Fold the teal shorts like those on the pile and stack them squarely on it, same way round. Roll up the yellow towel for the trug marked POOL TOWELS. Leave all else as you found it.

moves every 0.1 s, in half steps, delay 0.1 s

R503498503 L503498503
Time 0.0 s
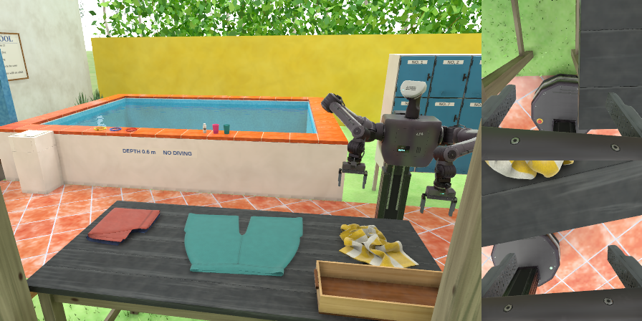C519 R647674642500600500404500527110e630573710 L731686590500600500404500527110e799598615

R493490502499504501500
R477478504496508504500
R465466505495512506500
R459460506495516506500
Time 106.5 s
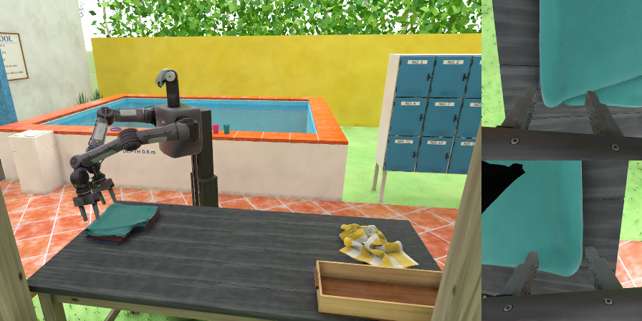C519 R320698650526597497404526511063e304591717 L315698604519597483597479489064e370601624

R507444501503500511510 L513442501503500508510
R511444502500500511500e511458500 L517442499506500508500e528454464
R520442505500500511509 L523442499507498507509e536454465
R524442509502500510500 L530442498507498507500
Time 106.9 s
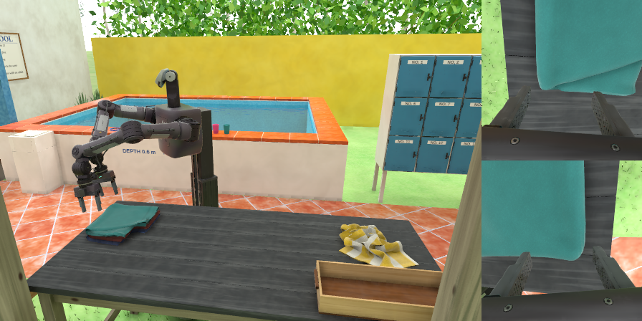C519 R321686650517598498402517511081e306582718 L318686603513598486598486488081e377589614

R530442509502500510508 L535444495507500507509
R536444512502500510500 L541444494507500507500
R542446514502500510508 L545444493507500507507
R543446516502500507500 L546446491507500507500e558464470
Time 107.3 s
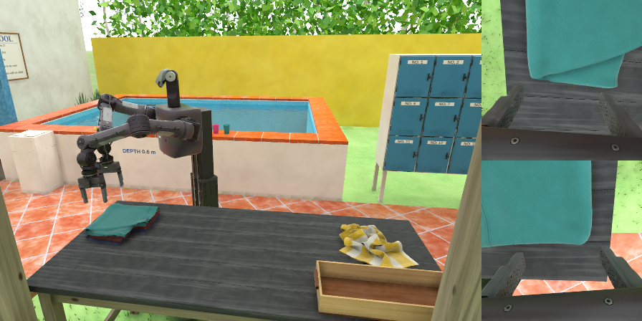C519 R328673652509600499401509511098e308574720 L326673602507599492599492488098e389580604

R543448516502500507506 L546448491507498507506e557458480
R542452517502500507500 L548452493507498504500e556466481
R543456516502500507505 L545454493507500504505
R539460514500500506500 L541458492504500504500
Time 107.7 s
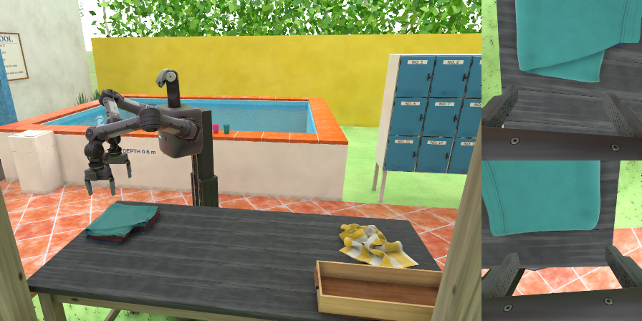C519 R338662655503600500401503512110e311566721 L336662600502600497599497489110e404571598

R534464513500500506500e517476499 L538464494504500504500
R524474509e516480498 L527476498
hold
hold
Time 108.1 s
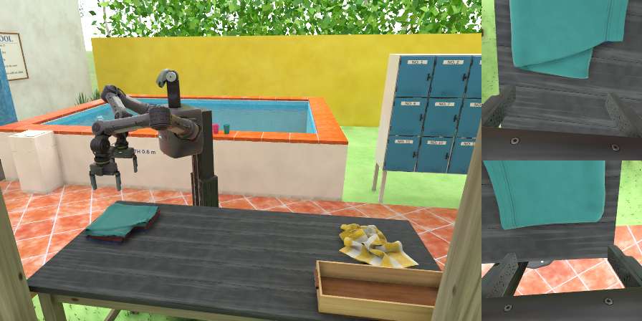C519 R344656657500600500401500512110e314561721 L343656598499600500599501489110e415569594

R497502503500500500500 L497500503
R499500504 L500498503
hold
hold
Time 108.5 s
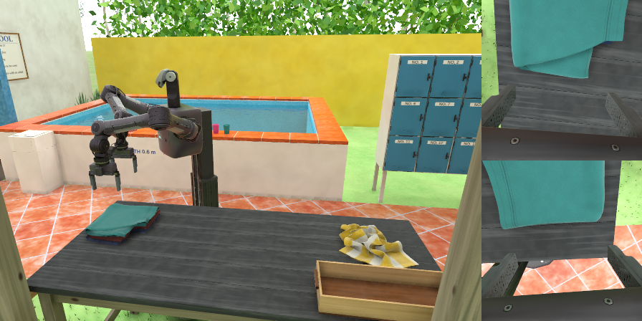C519 R344656657500600500401500512110e314561721 L342656598500600500599500488110e415569594

R503496506 L500496506
hold
hold
hold
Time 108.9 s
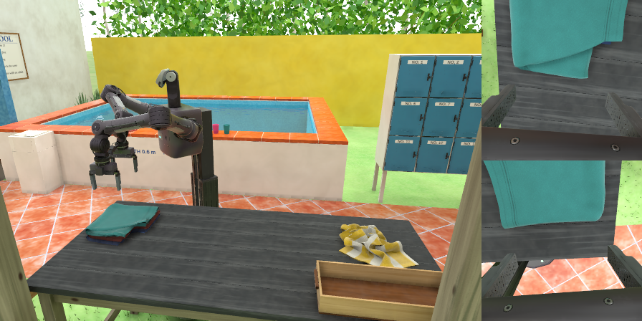C519 R344656657500600500401500512110e314561721 L342656598500600500599500488110e415569594

hold
hold
B497504503
B492510507
B486517512
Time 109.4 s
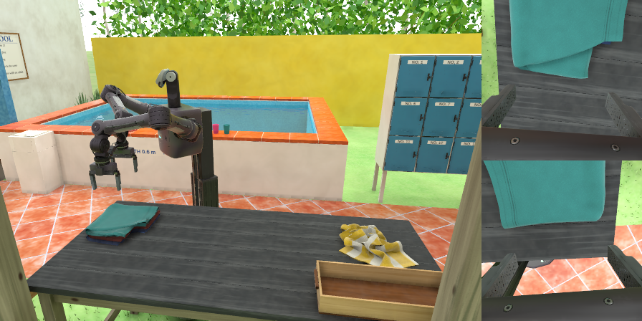C519 R344656657500600500401500511110e315561721 L343656598500600500599500489110e416569594

L510498498 B480523517
B475529521
B471535525
B467539528
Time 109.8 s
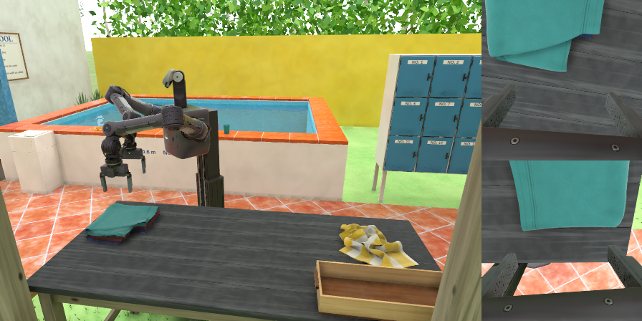C519 R359656651500600500400500506110e327561713 L361656591500600500600500494110e434569591

B463543531
B460546533
B458549536
B456550537
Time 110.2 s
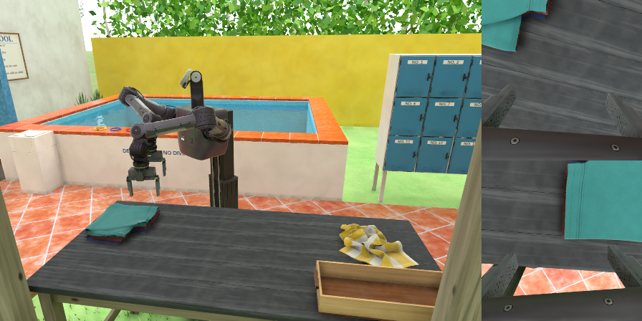C519 R390656640500600500400500497110e352561699 L397656581500600500600500503110e470569588

B456551538
B455552538
B456551538
B456550537
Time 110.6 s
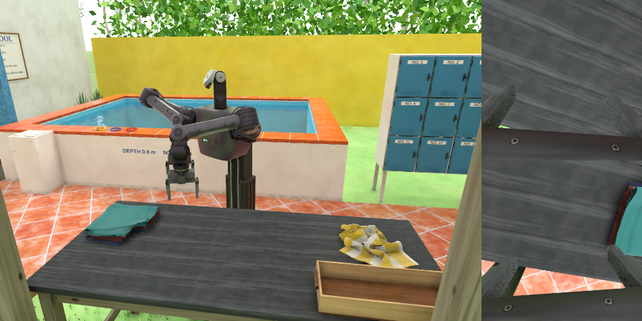C519 R429656630500600500401500485110e383561684 L443656573500600500599500515110e514569588

B458548535
B461545533
B465541530
B469537527
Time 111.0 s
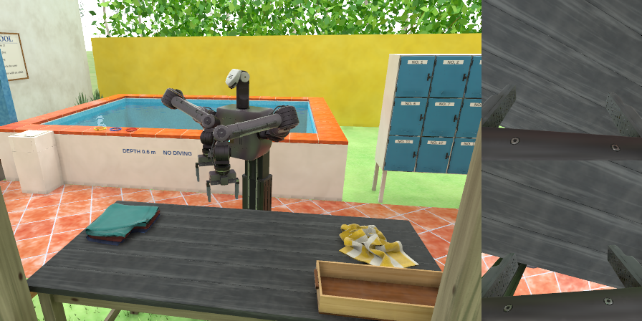C519 R466656626500600500403500475110e415561675 L486656570500600500597500525110e554569593

B473532523
B478526519
R497500503 B483520515
B488514510
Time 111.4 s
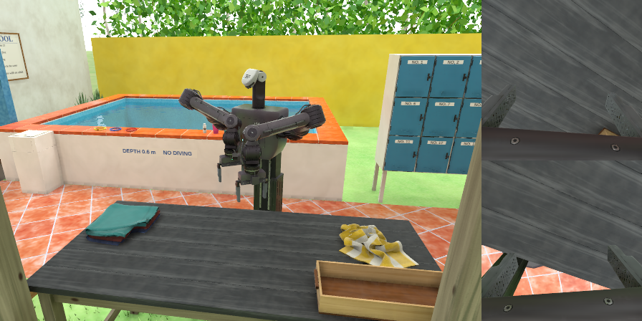C519 R491656625500600500405500468110e436561670 L515656571500600500595500532110e581569599

B494508506
B498504503
B500506503
B499512506
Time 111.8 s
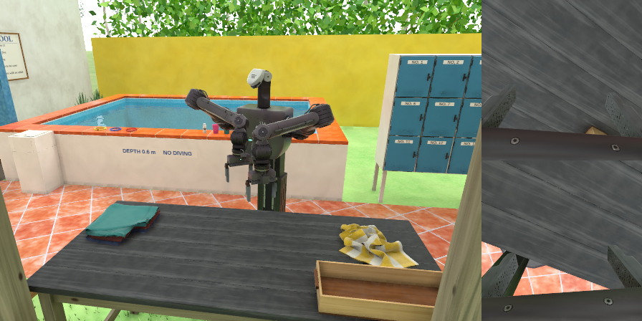C519 R498656625500600500406500465110e442561669 L523656572500600500594500535110e589569601

B498519510
B497526514
B496532518
B495538521
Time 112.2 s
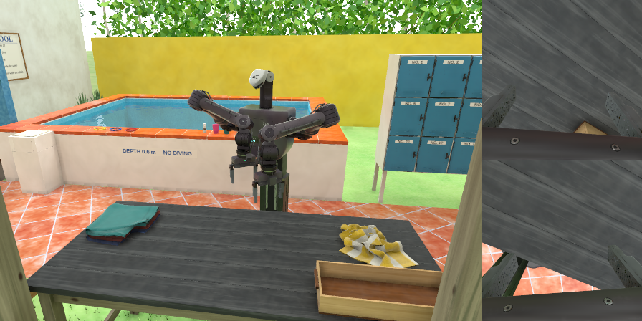C519 R507656621500600500407500463110e451561663 L533656569500600500593500537110e600569600

B494542523
B494546525
L500498503 B493551528
B493554530
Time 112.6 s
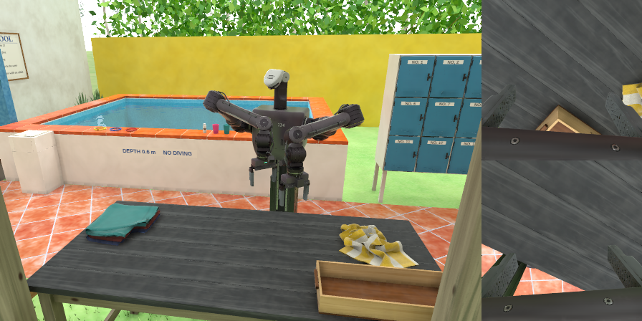C519 R531656613500600500410500456110e472561651 L561656562500600500590500544110e625569598

B493557532
B492559533
B492560533
B492560533
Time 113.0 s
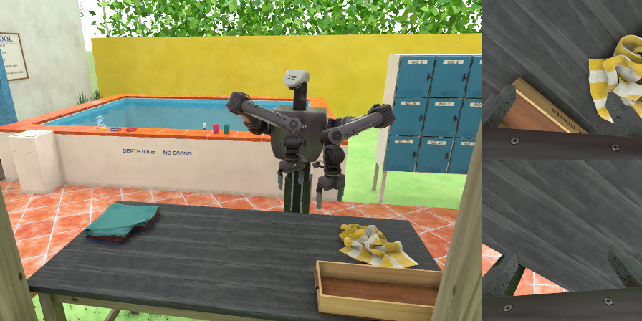C519 R565656604500600500415500448110e502561637 L600656557500600500585500552110e659569599

B492560533
B492559533
B492557532
B492554530
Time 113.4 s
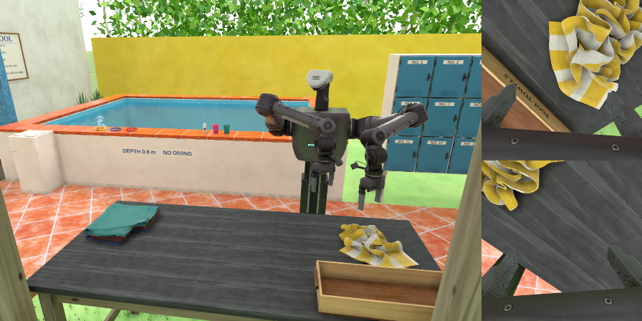C519 R601656599500600500421500439110e535561625 L641656555500600500579500561110e696569603

B493552528
B494548526
B495543524
B495538521
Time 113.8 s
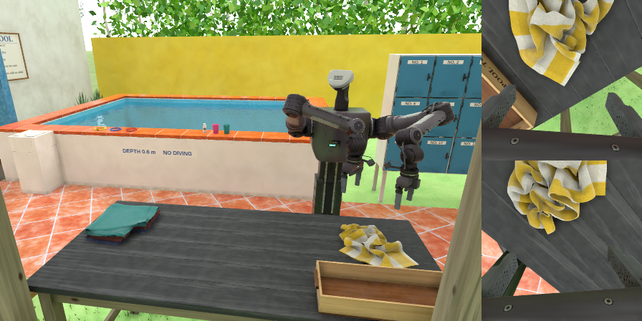C519 R633656598500600500426500432110e565561617 L676656558500600500574500568110e726569610

B496532518
B497527515
B498521512
B498514508
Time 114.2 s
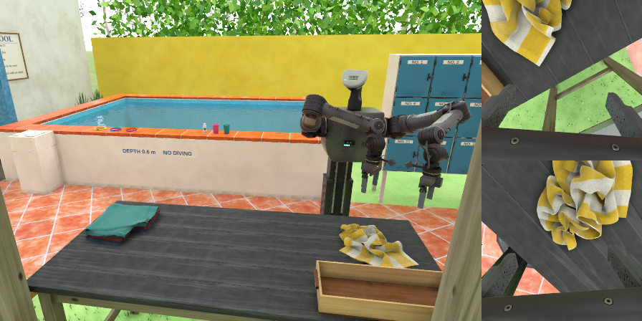C519 R654656598500600500430500428110e584561614 L699656561500600500570500572110e746569616

B499507504
hold
hold
hold
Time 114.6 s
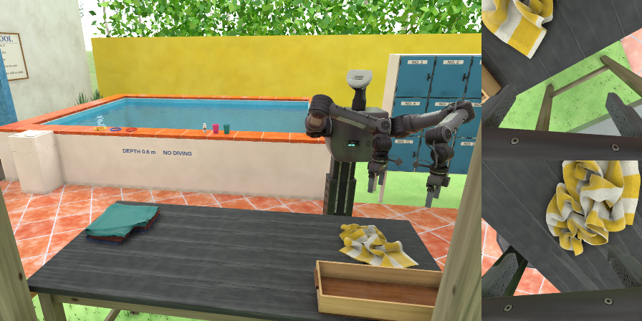C519 R659656599500600500431500427110e589561613 L705656562500600500569500573110e751569617

hold
hold
hold
hold
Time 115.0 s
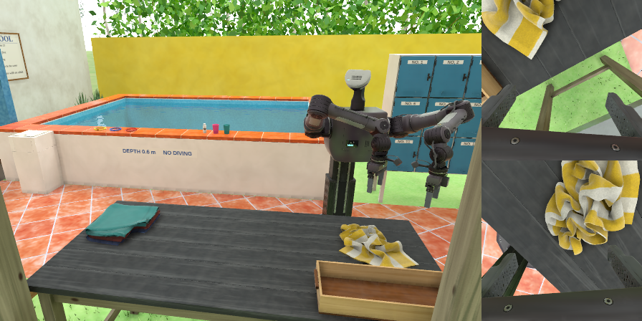C519 R658656598500600500431500427110e589561613 L705656562500600500569500573110e751569618

hold
hold
R471502492500502500496 L491508497500492500496
R447504481501502499500 L486520495501484499500
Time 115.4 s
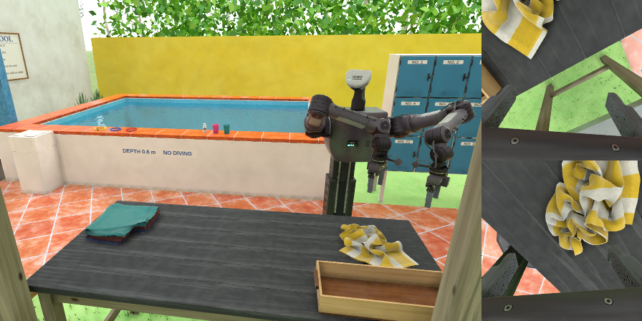C519 R659656598500600500431500427110e589561613 L705656562500600500569500573110e751569618

R431508471503502497500 L478528491501480499500
R424512467503504497500 L474532487501478499500
R424518464501504499500e448510512 L474536487503476500500
R427522464501504499496e455510513 L474538487503472500496
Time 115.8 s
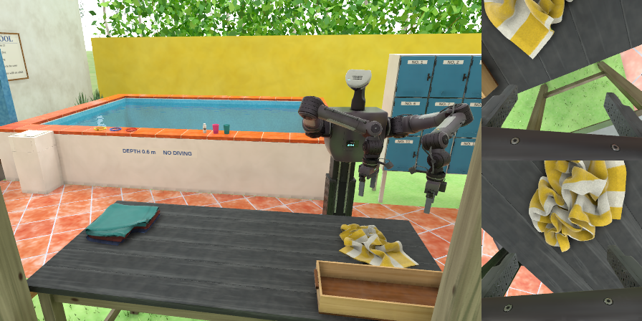C519 R645658592502600502430502429106e577563615 L701662559501600501557499582106e747572613

R432526461501504499500 L475540485500470500500
R436532460501504499496 L474542484500470500496
R442538459503504497500 L470544483503468500500
R449540461503506497496 L468546481503466500496
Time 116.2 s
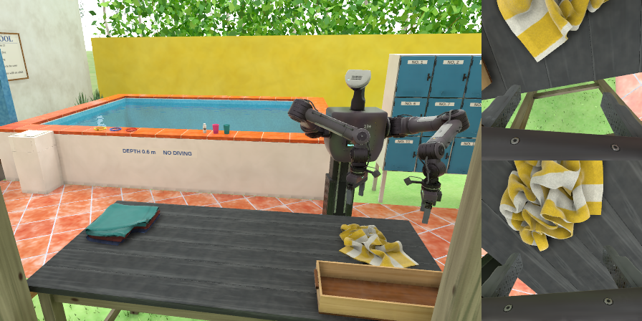C519 R630664583503600503428504431098e568567617 L695671555500600503538497593098e741578608

R459544462501506499500 L470546483501468499500
R469546463501504499496 L473546483501468499496
R480546465500504497500e511526483 L473544483503468500500
R489548468500504497496e515534478 L473544483503468500496
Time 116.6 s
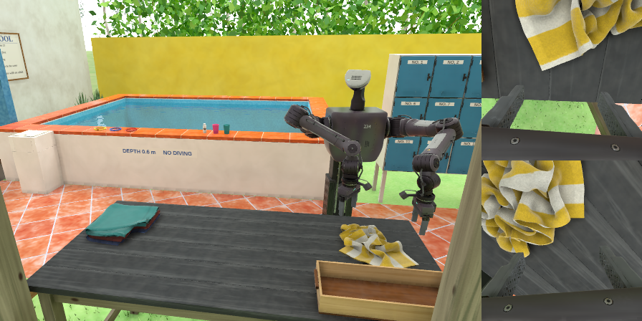C519 R620674574505600505425508434090e565573615 L688682551500600505513495599090e732587602

R498552470e519544474 L473542485501470499500
R506556473500500500496e529542472 L474538487500472500496
R513556474e534544472 L477534487501474501500
R520554478500500500496e530554474 L481532488503476500496
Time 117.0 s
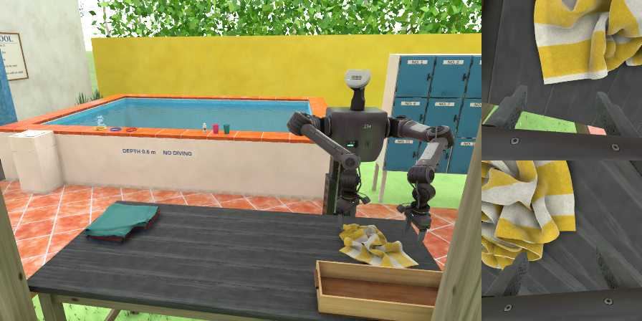C519 R619686567507600506424509435082e568581611 L682691546499600507490493599082e723595599

R522550482 L481528491501480499500
R519544485497500500496 L484522493500484500496
R512524493497500500500 L493512499500490500500
R504504501500500500496 L500502503500496500496
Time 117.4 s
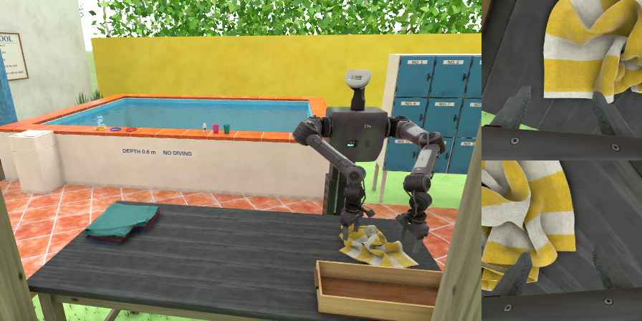C519 R623698562507600506424509435074e574590606 L678698543498600509474491596074e714601599

hold
R502498504500500500496 L502498504500500500496
L502498504
R501498501500500500496 L502498504500502500496
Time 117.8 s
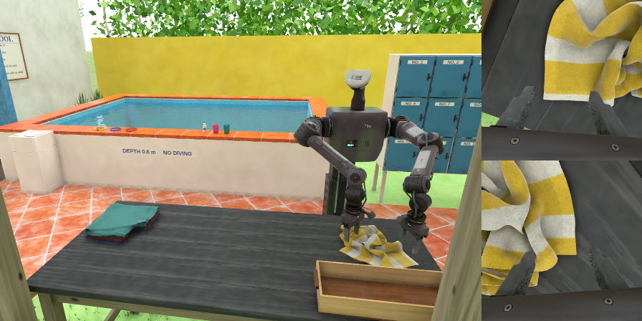C519 R624698562507600506424509435066e575591606 L678698543498600509472491596066e713602599

L502498504
R501498501500500500496 L502498504497500500496
R501498501
R501498501500500500496 L502498504500500500496
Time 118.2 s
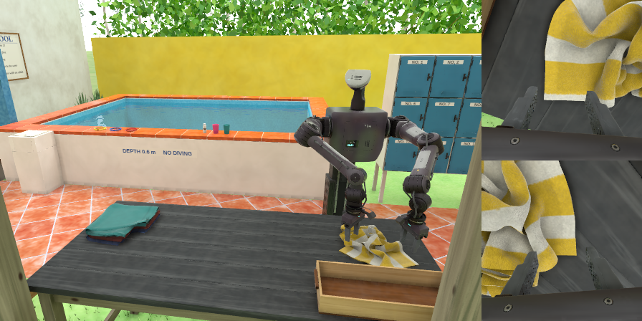C519 R624698561507600506424509435058e575591606 L677698543498600508473491596058e714602599

hold
R500500503500500500496 L502500504500500500496
hold
R501498501499500501496 L502498504500500500496
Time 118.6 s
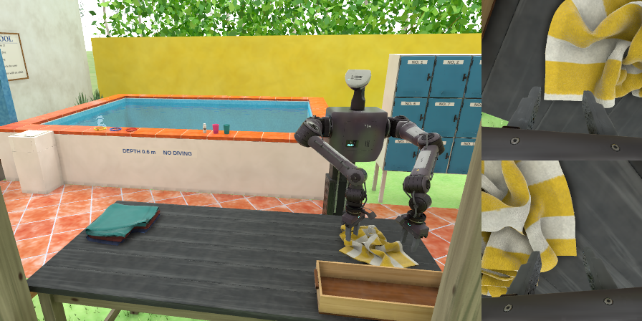C519 R624698561507600506424509435050e576591606 L678698543498600508473491596050e714602599

hold
R500498503499500499496 L502498507500500500496
R500506503 L503506506
R501514501500500500500 L503514503
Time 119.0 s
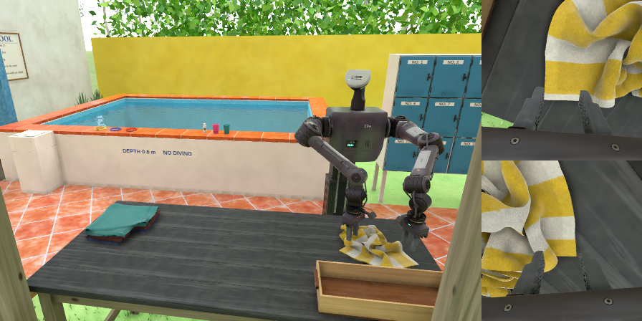C519 R624698561507600505424509435042e575591606 L678698543498600509473491596042e714602599

R500522500 L500522503
R501526499499500501500 L500526503497500500500
R503528500 L503528503
R503530500499502501500 L504530504
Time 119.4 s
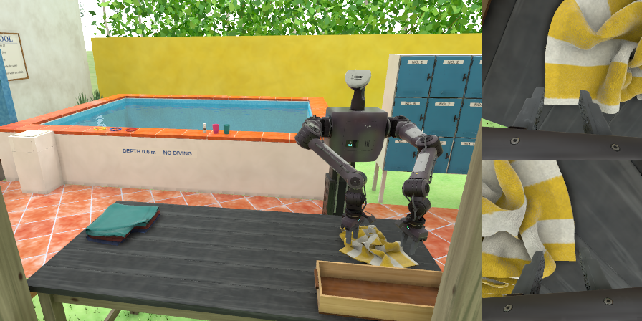C519 R624703561506600505424508435042e577594605 L677703543498600508473492596042e712605599

R501532499497502503500 L504532504499500499500
R500534500 L503534503
R501534499 L503534503497500500500
R500534500499500501500 L502534504
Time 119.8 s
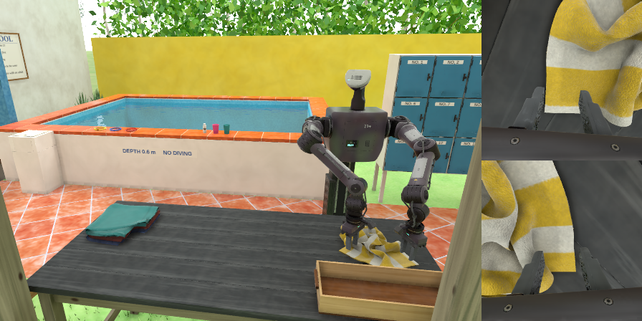C519 R625711560505600504424507436042e579599604 L678711543499600507473493596042e710610599

R501530501 L504530504
R503528500 L502526504497500500500
R503524500499500501500 L502522504
R500520500 L503520506
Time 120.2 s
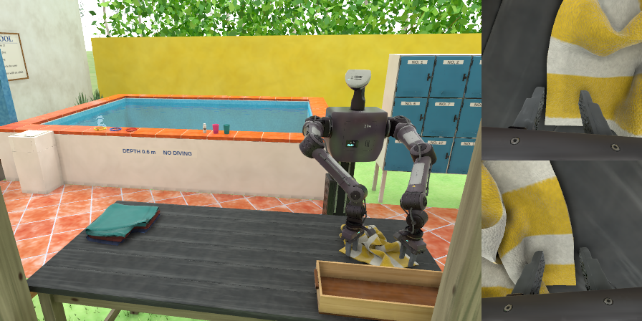C519 R625718559504600504424506435042e582604603 L678718542498600506473494596042e708614600

R500512503e506518503 L502510504
Re500516503 L502504504
R499504501
hold
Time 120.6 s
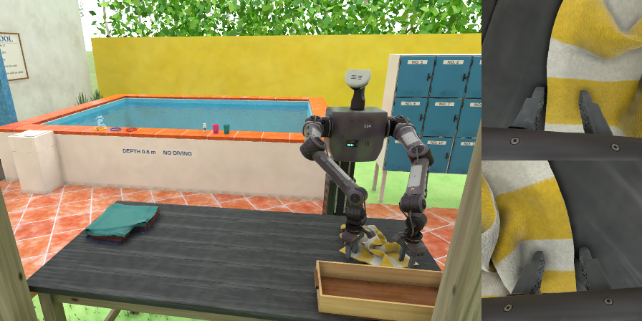C519 R625720559504600503424505436042e583607603 L678720542498600505473495596042e706617601

R500504503499500501497 L502502504499500499496
hold
hold
hold
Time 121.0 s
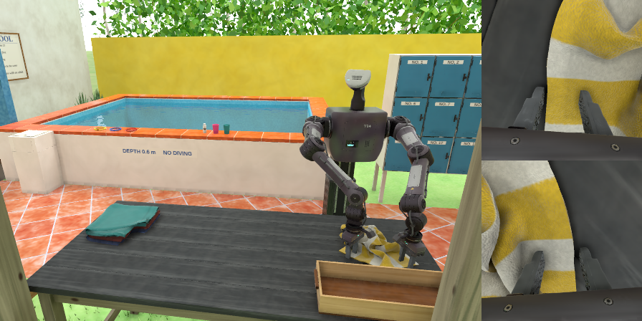C519 R625720559504600503424505435042e582607603 L678720542499600505473495596042e706617601

hold
hold
R499504501500500500494 L502504504500500500495
R500504503
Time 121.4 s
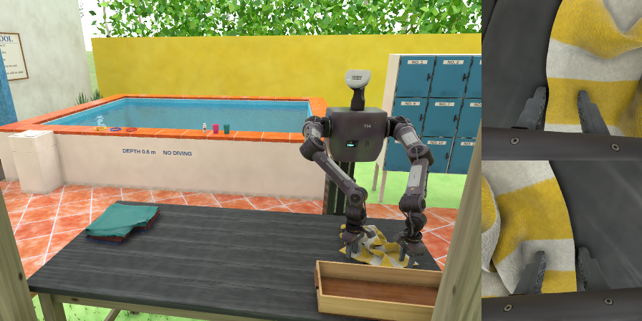C519 R625720559504600503424505435039e583607603 L678720542499600505473495596038e706617601

R500504503500500500494 L502504507500500500494
R502504504
R502504504500500500495 L502504507500498500496
R503504506 L502504510
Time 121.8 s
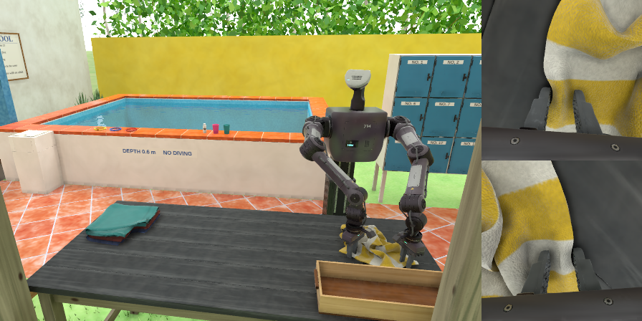C519 R626720559505600503424506435028e582607603 L678720543498600506473494596028e706617601

R502504507501500499495 L502504510503500500495
L500504511
R502504507503500500496 L502504510503500500495
R503504508503500500500 L500504511
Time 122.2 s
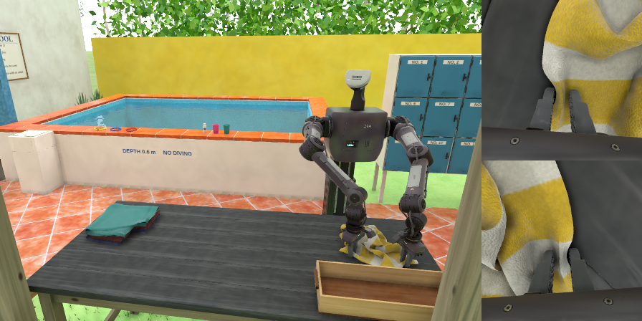C519 R626720560506600504424507435018e582607604 L678720543498600507472492596018e706617601

R503504506503500497495 L502504510503500500496
R504504507504500496500 L500504511504500501500
R502504507504500496497 L500504511504500501497e480510503
R503504508 L499504513504500501500e486504503
